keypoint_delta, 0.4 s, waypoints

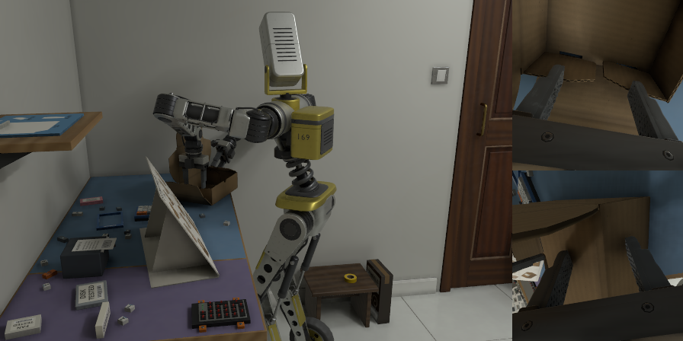R -188 605 2034, -41 63 -66, 13 76 64, 57. L -252 605 1816, -1 100 0, 91 1 -40, 69. Base. Camera 685, 0 29 96, 100 1 0

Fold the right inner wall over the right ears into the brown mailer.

R494480449494579559515533600 L499509499507499497499501501 B500500500
